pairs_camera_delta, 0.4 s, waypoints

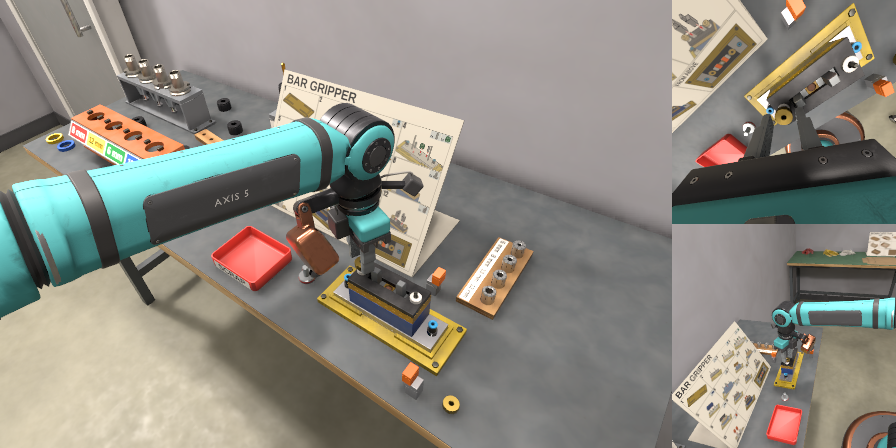R 42 56 733, 8 73 68, 44 59 -68, 32. Camera 666, -9 -73 -68

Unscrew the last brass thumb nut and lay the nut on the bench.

position x=+0 y=+0 z=+1 rotation rx=-0.2 ry=+0.8 rz=+0.4 grip=+5
